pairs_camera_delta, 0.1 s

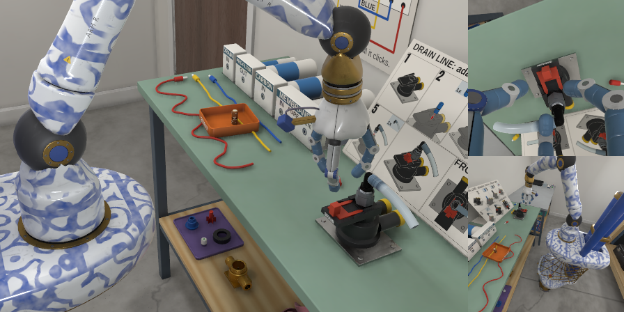R 178 29 903, 8 81 57, 36 -56 74, 45, tips 0 -31 146, 26 16 146, -26 15 146. Base. Camera 674, 3 -84 -54

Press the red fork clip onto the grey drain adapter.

position x=-37 y=+24 z=-5 rotation rx=+0.7 ry=-5.5 rz=-8.1 grip=-1 thumb thumb_x=+0 thumb_y=+0 thumb_z=+0 index index_x=+0 index_y=+0 index_z=+0 middle middle_x=+0 middle_y=+0 middle_z=+0 | base forward=+0 left=+0 turn_left=+0.0
